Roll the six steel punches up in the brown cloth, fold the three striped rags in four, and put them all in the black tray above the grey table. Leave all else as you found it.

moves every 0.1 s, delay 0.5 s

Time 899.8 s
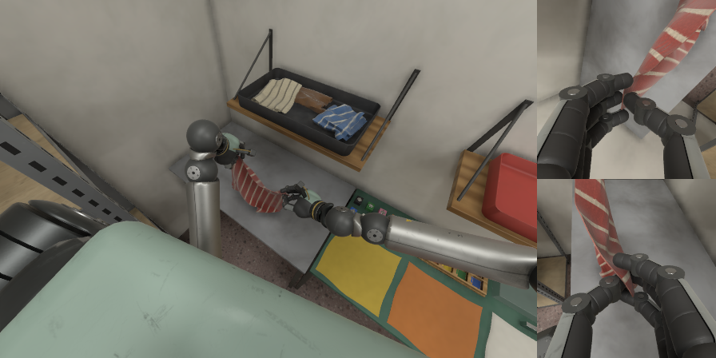C555 R514648335450557565571484569000t500495645i523496644m500510650r477496644e619584260 L468627362512585552471553420000t500506643i523497644m500489647r477497644e461637264 E523554

R489476487504500496500 L489503496500507506500
R493485491 L493501497500504504500
R498495496501501499500
R500499499 L500499499
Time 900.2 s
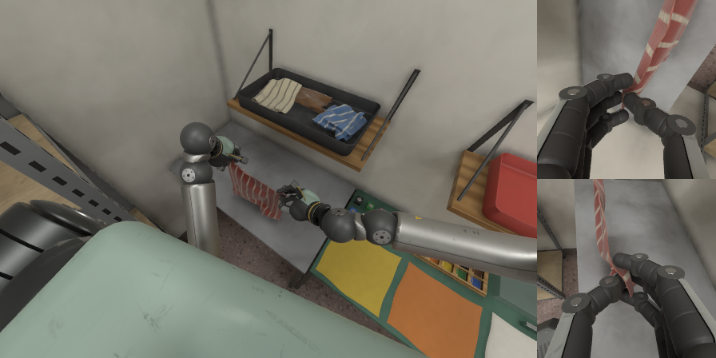C555 R510637328455558568569475568000t500495645i523496644m500510650r477496644e619580263 L463629361510585551456550425000t500506643i523497644m500489647r477497644e461637263 E523554

hold
hold
hold
R499500499
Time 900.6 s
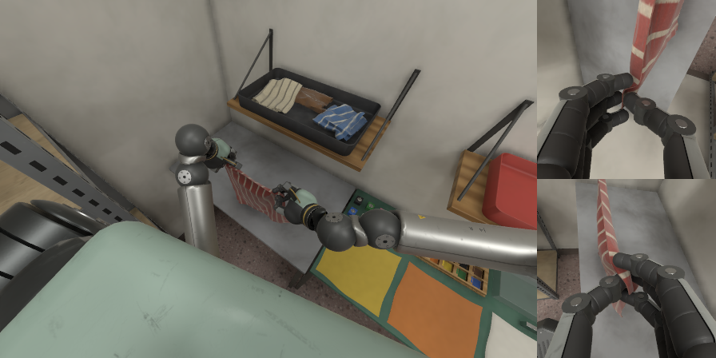C555 R508630324457557571569469566000t500495645i523496644m500510650r477496644e618579265 L460630360509586550447547429000t500506643i523497644m500489647r477497644e461637262 E523554

R498500499
hold
hold
hold
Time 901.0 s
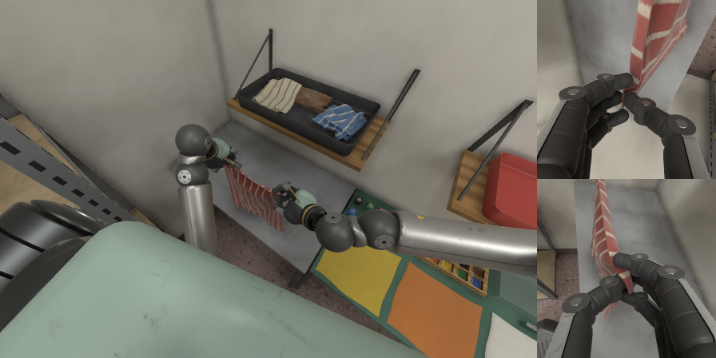C555 R508630325458557571569469566000t500495645i523496644m500510650r477496644e618579265 L460630360508586550448547429000t500506643i523497644m500489647r477497644e461637262 E523554

hold
hold
hold
hold
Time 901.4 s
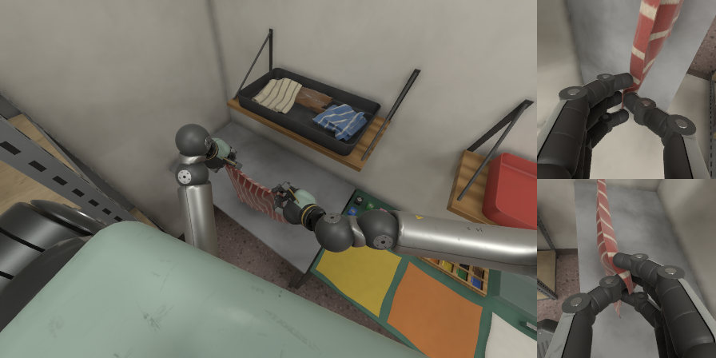C555 R507630325458557571569469566000t500495645i523496644m500510650r477496644e617579265 L460630360509586550448547429000t500506643i523497644m500489647r477497644e461637262 E523554

hold
hold
hold
hold
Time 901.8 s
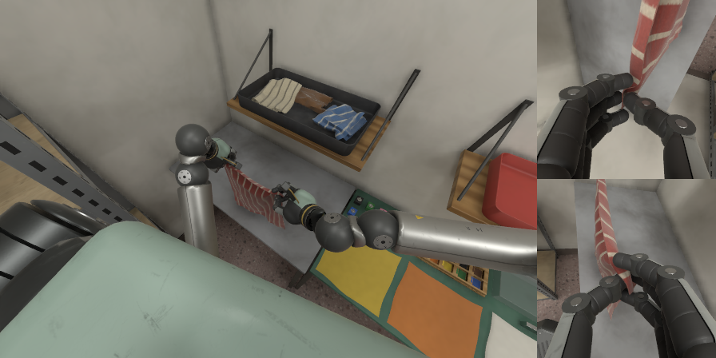C555 R507630325457557571569469566000t500495645i523496644m500510650r477496644e617579266 L460630360508586550448547429000t500506643i523497644m500489647r477497644e461637262 E523554

hold
hold
hold
hold
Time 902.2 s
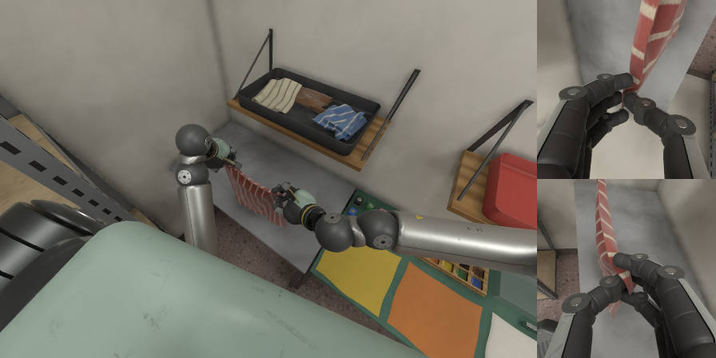C555 R507630325457557571569469566000t500495645i523496644m500510650r477496644e617579265 L460630360508586550448547429000t500506643i523497644m500489647r477497644e461637262 E523554

hold
hold
hold
hold
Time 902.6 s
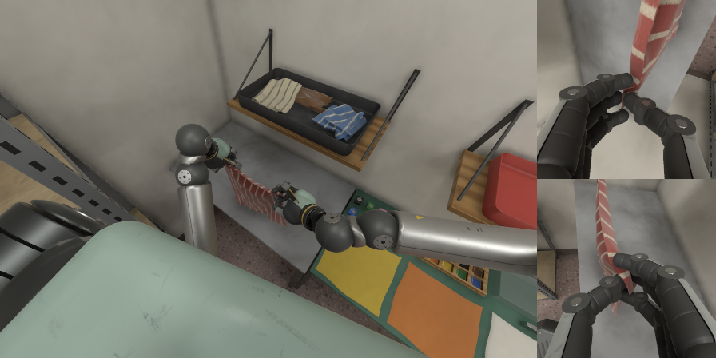C555 R507630325458557571569469566000t500495645i523496644m500510650r477496644e617579265 L460630360509586550448547429000t500506643i523497644m500489647r477497644e461637262 E523554

hold
hold
hold
hold
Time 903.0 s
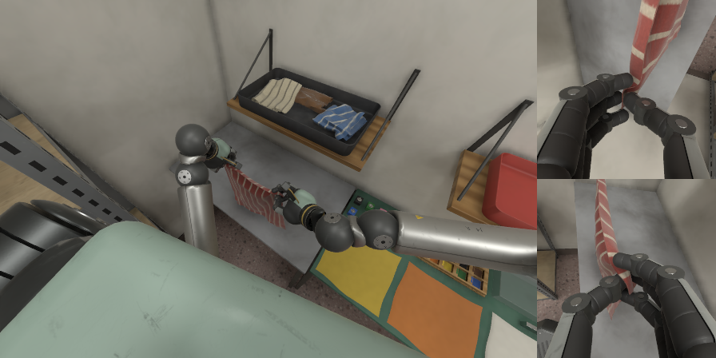C555 R507630325458557571569469566000t500495645i523496644m500510650r477496644e617579265 L460630360509586550448547429000t500506643i523497644m500489647r477497644e461637262 E523554

hold
hold
R490504493498500504500 L488502494500497500500
R479509487496501509500e492517500 L477506488499493500500
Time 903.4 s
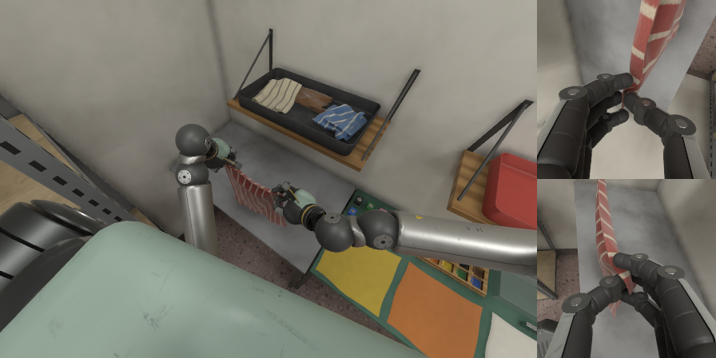C555 R507630325458557571569469566000t500495645i523496644m500510650r477496644e617579265 L460630360509586550448547429000t500506643i523497644m500489647r477497644e461637262 E523554

R475512485496502510500e489521500 L474507486498491500500
R475511485496502510500e488523499 L474507486498492501500
R475511485496502509500e486524499 L474507487498492501500
R477511487497502507500e484522501 L476508488498493501500
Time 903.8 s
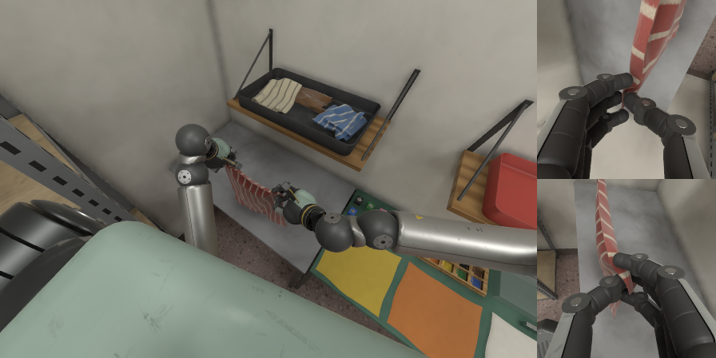C555 R505631324456556570570472566000t500495645i523496644m500510650r477496644e616581265 L458630359508586550449547428000t500506643i523497644m500489647r477497644e461638261 E523554

R478511488497502503500 L478509489498495502500
R479511488497502499500 L479511489497497503500
R480511489497503498500 L480511489497498503500
R482513489497503498500 L482513490496498502500
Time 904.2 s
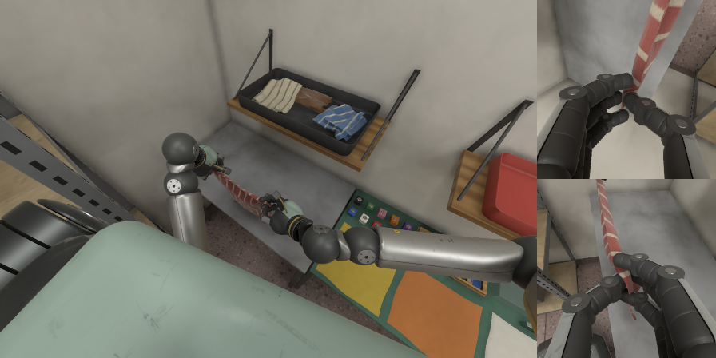C555 R495636317450554567575487565000t500495645i523496644m500510650r477496644e611591266 L447634353501588548458544421000t500506643i523497644m500489647r477497644e458638255 E523554

R487517492497502497500 L487517493495499501500
R492522495497501496500 L492521496494499500500
R497523498497501497500e491518489 L497523498494500499500
R500524499496501497500e494517487 L499524499493500499500
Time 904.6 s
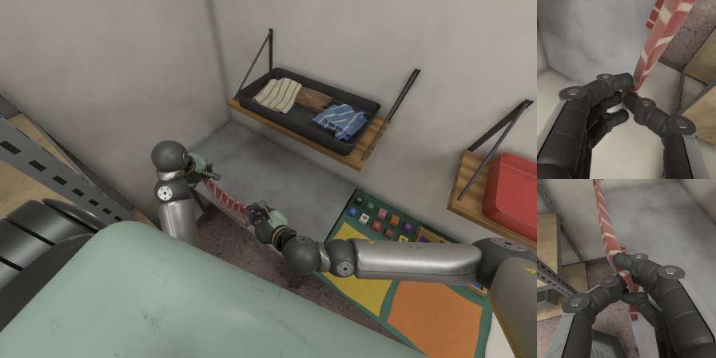C555 R485642313452557567577491563000t500496645i523496644m500510650r477496644e602598268 L437639349495589544462539417000t500506643i523497644m500489647r477497644e456638251 E523554

R501524499497500496500 L501523500493500499500
R501523500498500497500 L501522501494500499500
R500515499498500498500 L500514500497500499500
hold
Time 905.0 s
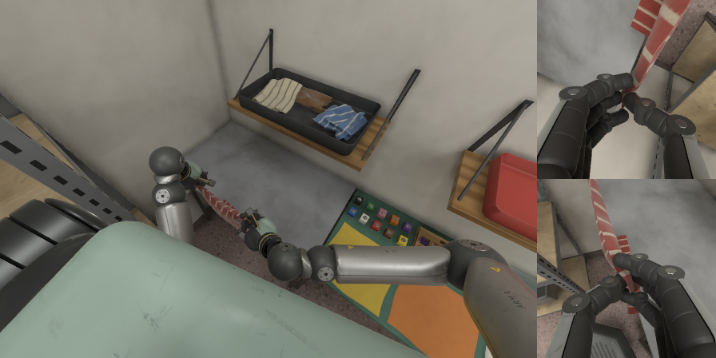C555 R481651311456562565578490562000t500496645i523496644m500510650r477496644e596606267 L433648347495593536462532413000t500506643i523497644m500489647r477497644e455638249 E523554

hold
L501498499500500500500
R501499499
hold
